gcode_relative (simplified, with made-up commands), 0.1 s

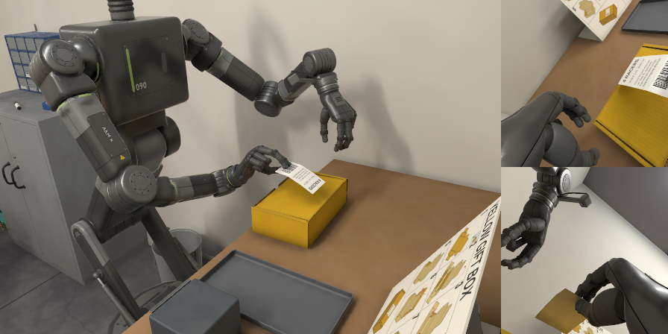R 428 92 949, 100 4 -8, 8 0 100, 0, tips 15 42 124, 24 52 125, 7 52 125, -10 43 56, -22 41 51. L 490 246 975, -13 5 -99, -92 38 14, 40, tips 15 -20 124, 23 -74 125, 6 -74 125, -10 -40 66, -22 -39 60. Base. Camera 928 -730 1390, -54 73 -41, 82 58 -5

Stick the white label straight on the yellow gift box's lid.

T1 G91 G1 X-0.6 Y-0.1 Z-9.2 A0.1 B0.2 C0.2 S0.1
T2 G91 G1 X1.0 Y-7.8 Z-2.2 A-0.8 B0.3 C-3.9 S39.9
